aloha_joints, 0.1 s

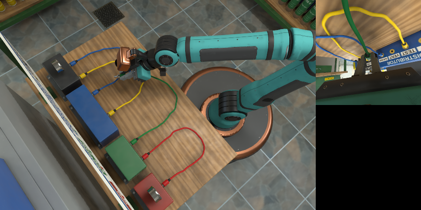R joints 52 -19 126 16 29 -23, 416 -412 82, 53 -46 -72, 65 76 -1, 15. Camera 694 -75 990, -29 -16 -94, -67 74 8
[0.915, -0.325, 2.208, 0.284, 0.512, -0.401, 0.14]

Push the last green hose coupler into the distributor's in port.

[0.834, -0.332, 2.220, 0.482, 0.562, -0.677, 0.00]
